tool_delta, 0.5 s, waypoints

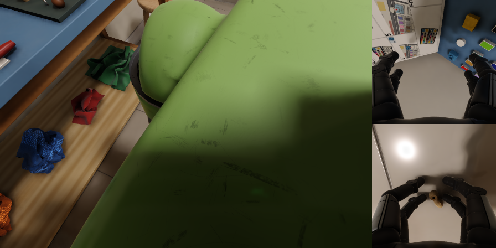R 30 915 505, 0 100 -1, -94 0 34, 30, tips 18 -23 147, 18 23 146, -18 23 146, -18 -23 147. L -647 32 -113, -70 66 -29, 72 64 -28, 125, tips 18 70 147, 18 -70 146, -18 -70 147, -18 70 147. Base. Head -77 66. Camera 931, 0 91 41, 100 0 0

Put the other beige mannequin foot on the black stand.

R501500500500500500501t500501499i500500500m500500500r500500499 L500500499500500500499i500500500m500500500 B500499500 E501500
